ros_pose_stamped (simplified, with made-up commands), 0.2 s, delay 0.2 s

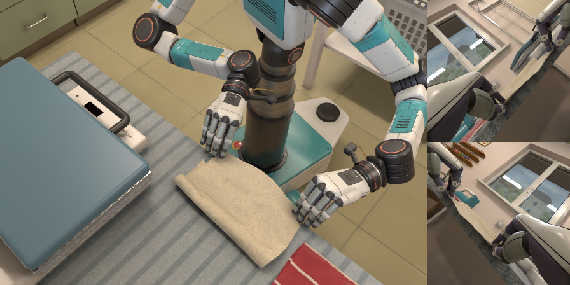R 397 251 9, 65 38 -66, 47 47 74, 0, tips 15 41 123, 21 53 121, 4 49 124, -13 48 120, -28 53 107. L 351 463 9, 75 -2 -66, -64 20 -74, 0, tips 15 -41 124, 22 -54 121, 4 -50 124, -12 -47 120, -27 -54 107. Camera 716 680 792, -33 -48 -81, -82 58 0
right_pose: {position: {x: 0.3973, y: 0.2510, z: 0.0092}, orientation: {x: 0.386, y: 0.824, z: 0.340, w: 0.237}}
right_gripper: {position: 0.0000}
right_thumb: {thumb_x: 0.0149, thumb_y: 0.0410, thumb_z: 0.1234}
right_index: {index_x: 0.0215, index_y: 0.0533, index_z: 0.1207}
right_middle: {middle_x: 0.0035, middle_y: 0.0494, middle_z: 0.1238}
right_ring: {ring_x: -0.0128, ring_y: 0.0479, ring_z: 0.1199}
right_little: {little_x: -0.0280, little_y: 0.0532, little_z: 0.1069}
left_pose: {position: {x: 0.3507, y: 0.4629, z: 0.0092}, orientation: {x: -0.573, y: 0.707, z: -0.269, w: 0.316}}
left_gripper: {position: 0.0000}
left_thumb: {thumb_x: 0.0150, thumb_y: -0.0405, thumb_z: 0.1240}
left_index: {index_x: 0.0217, index_y: -0.0539, index_z: 0.1209}
left_middle: {middle_x: 0.0036, middle_y: -0.0498, middle_z: 0.1241}
left_ring: {ring_x: -0.0124, ring_y: -0.0474, ring_z: 0.1196}
left_little: {little_x: -0.0274, little_y: -0.0536, little_z: 0.1068}

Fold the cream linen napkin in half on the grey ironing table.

right_pose: {position: {x: 0.4044, y: 0.2530, z: 0.0380}, orientation: {x: 0.388, y: 0.832, z: 0.323, w: 0.230}}
right_gripper: {position: 0.0004}
right_thumb: {thumb_x: 0.0164, thumb_y: 0.0553, thumb_z: 0.1172}
right_index: {index_x: 0.0205, index_y: 0.0479, index_z: 0.1186}
right_middle: {middle_x: 0.0046, middle_y: 0.0449, middle_z: 0.1218}
right_ring: {ring_x: -0.0128, ring_y: 0.0486, ring_z: 0.1198}
right_little: {little_x: -0.0279, little_y: 0.0498, little_z: 0.1056}
left_pose: {position: {x: 0.3579, y: 0.4643, z: 0.0374}, orientation: {x: -0.576, y: 0.714, z: -0.256, w: 0.306}}
left_thumb: {thumb_x: 0.0186, thumb_y: -0.0687, thumb_z: 0.1095}
left_index: {index_x: 0.0197, index_y: -0.0408, index_z: 0.1158}
left_middle: {middle_x: 0.0047, middle_y: -0.0404, middle_z: 0.1190}
left_ring: {ring_x: -0.0124, ring_y: -0.0473, ring_z: 0.1196}
left_little: {little_x: -0.0275, little_y: -0.0502, little_z: 0.1058}
